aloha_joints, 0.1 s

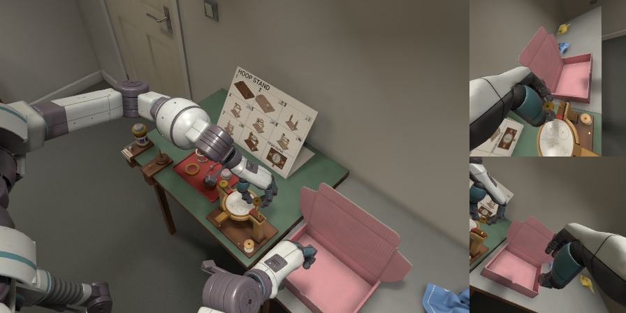R joints 69 78 -49 126 52 -48 34, 667 -325 323, 34 3 -94, 88 34 33, 56, tips 21 20 153, 30 96 155, 6 96 154. L joints 84 32 -69 109 46 -74 43, 704 -37 220, 2 -2 -100, -88 48 -2, 21, tips 22 -38 153, 33 -79 155, 9 -78 155. Torso joints 508. Base. Camera 430 -628 1164, 22 62 -75, 93 -36 -3
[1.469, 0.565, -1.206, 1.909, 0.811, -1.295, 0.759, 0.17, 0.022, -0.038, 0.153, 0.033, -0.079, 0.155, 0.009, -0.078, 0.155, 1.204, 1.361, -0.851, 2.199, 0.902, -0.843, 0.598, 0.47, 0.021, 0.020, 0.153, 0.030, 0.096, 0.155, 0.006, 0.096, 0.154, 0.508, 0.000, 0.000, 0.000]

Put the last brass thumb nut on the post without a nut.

[1.465, 0.518, -1.219, 1.869, 0.794, -1.309, 0.773, 0.05, 0.022, -0.047, 0.151, 0.033, -0.075, 0.154, 0.008, -0.073, 0.153, 1.205, 1.361, -0.850, 2.201, 0.902, -0.843, 0.599, 0.47, 0.022, 0.020, 0.153, 0.030, 0.096, 0.155, 0.006, 0.096, 0.154, 0.508, 0.000, 0.000, 0.000]
